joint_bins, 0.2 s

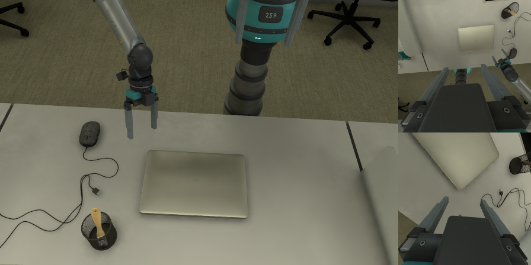R joints 20 95 -59 126 46 -41 7, 307 -357 97, 39 -1 -92, 68 -67 30, 80. L joints 143 -12 -127 44 -23 102 -135, 393 -78 520, 0 0 -100, 0 -100 0, 80. Torso joints 263. Camera 880 -196 880, -59 1 -81, -3 100 4

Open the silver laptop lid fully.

122 111 118 154 45 100 164 254 128 128 128 128 128 128 128 255 128
